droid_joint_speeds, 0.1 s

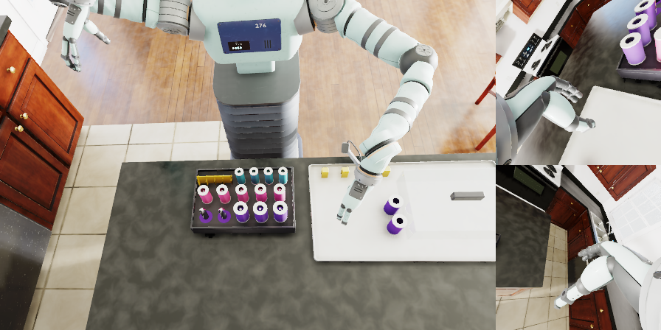R joints 150 100 -93 114 -143 149 -171, 327 -357 466, 0 0 -100, 83 -56 0, 81, tips 13 -10 103, 18 89 104, 3 90 105. L joints 74 64 -64 83 103 -62 23, 605 251 141, 0 -1 -100, -88 48 -1, 47, tips 12 -10 105, 18 -69 106, 3 -69 105. Torso joints 303. Base. Camera 952 82 1046, -47 -9 -88, -2 100 -10

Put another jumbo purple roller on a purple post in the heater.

[0.00, 0.00, 0.00, 0.00, 0.00, 0.00, 0.00, 0.00, 0.000, 0.000, 0.000, 0.000, 0.000, 0.000, 0.000, 0.000, 0.000, -0.20, 0.19, 0.21, -0.42, 0.43, -0.08, -0.75, 0.42, 0.000, 0.000, 0.000, 0.000, 0.000, 0.000, 0.000, 0.000, 0.000, 0.000, 0.000, 0.000, 0.00]
